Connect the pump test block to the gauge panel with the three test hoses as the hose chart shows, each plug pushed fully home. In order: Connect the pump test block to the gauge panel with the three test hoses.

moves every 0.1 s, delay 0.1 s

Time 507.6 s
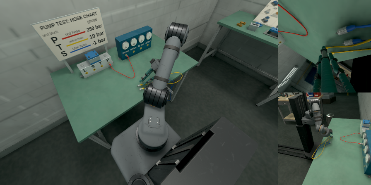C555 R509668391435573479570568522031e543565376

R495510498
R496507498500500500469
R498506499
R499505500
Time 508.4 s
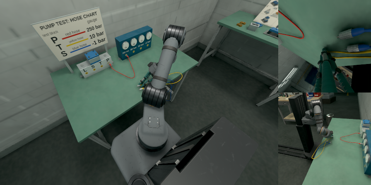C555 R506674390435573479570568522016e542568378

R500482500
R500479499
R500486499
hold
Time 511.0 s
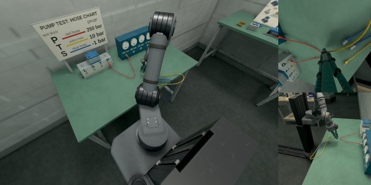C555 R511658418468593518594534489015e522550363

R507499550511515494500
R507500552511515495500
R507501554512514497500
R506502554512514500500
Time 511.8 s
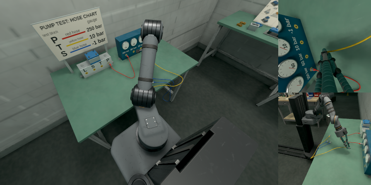C555 R516659464490583555585536461015e515562376

R499505548513510510500
R498506542512509510500
R495506534511509511500
R494506525509507510500
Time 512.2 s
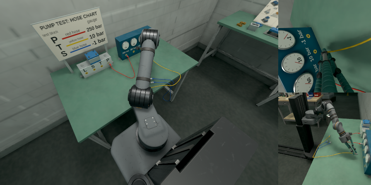C555 R516663484490571570571554455015e514577384

R496504513506504506500
hold
hold
hold
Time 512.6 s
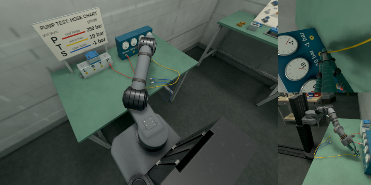C555 R515664490488563576562565456015e512586385

hold
hold
R500500500
hold
R499501501
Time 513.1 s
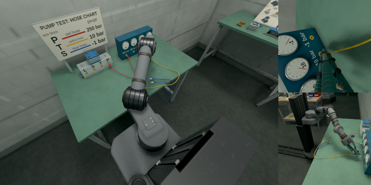C555 R515664490488563576562565456015e512586385

R497502504500498500500
R496503506
R496502507
R495500506
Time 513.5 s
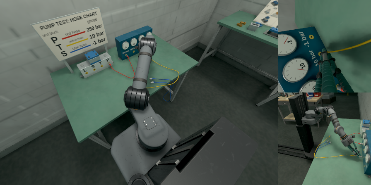C555 R513666492487564576563564457015e512587386

R493499505
hold
R498500502
R498500502501499501500
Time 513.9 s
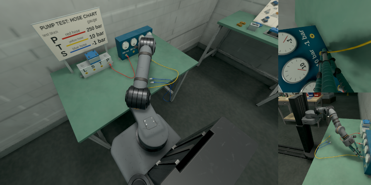C555 R512665494487564576563564457014e511587388

R498500501
hold
hold
R500500500
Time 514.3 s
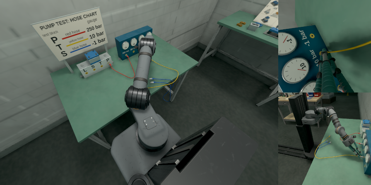C555 R512665494487563576563565457014e512588388

hold
hold
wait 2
R496500503500498500500
R493500505500496500500
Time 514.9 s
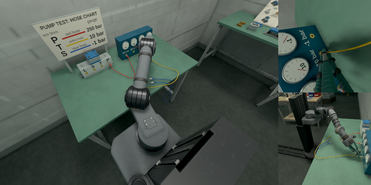C555 R512665494486563576563565458014e512588388

R489500507
R485501508500498501500
R483501509501498501500
R481501509
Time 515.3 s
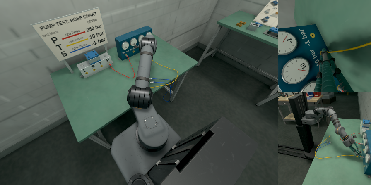C555 R511665496485564575564564458014e513588390

R482501508
R483501507501497502500
hold
hold
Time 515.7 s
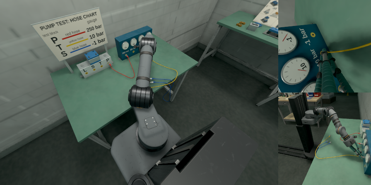C555 R510665496485564575565564458014e512588391

R490501504500499501500
R496501501500500500500
R500501499
R502501498
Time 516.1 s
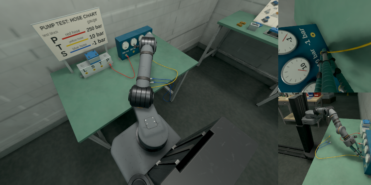C555 R511665496486564575564564458014e512587390

R502501498
hold
hold
R500500500500500500500
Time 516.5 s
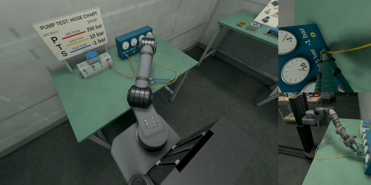C555 R511665495485564576564564459014e513588389

hold
hold
hold
R501500500500500500512
hold
